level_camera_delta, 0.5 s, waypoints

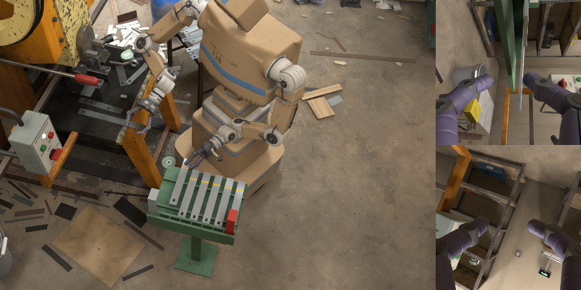R -288 1549 1120, -55 41 -73, 83 33 -45, 42, tips 0 -30 146, 0 29 147. L -49 1657 1007, -74 11 -67, -8 -99 -8, 32, tips 0 24 146, 0 -24 146. Base. Camera 1655, 4 83 56, 100 -5 0

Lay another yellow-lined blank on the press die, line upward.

R500500500500500500501t500499500i500500500 L499500499497516504490t500495500i500505500
